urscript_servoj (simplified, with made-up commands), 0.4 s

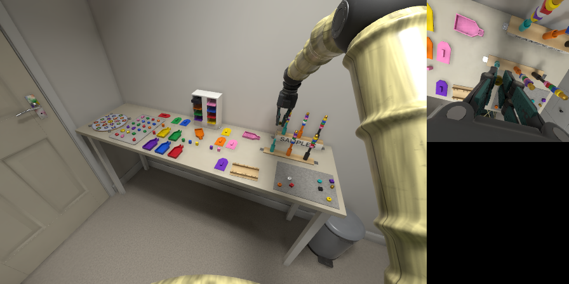R joints 130 -4 -6 71 8 -60 9, 922 -226 1010, 0 0 -100, -25 -97 0, 14. Torso joints 595. Camera 136 12 1456, 78 11 -62, 14 -99 0
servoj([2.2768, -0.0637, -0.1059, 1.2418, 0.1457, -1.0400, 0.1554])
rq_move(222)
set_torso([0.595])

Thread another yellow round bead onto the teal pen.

servoj([2.2758, -0.0650, -0.1048, 1.2538, 0.1463, -1.0272, 0.1553])
rq_move(255)
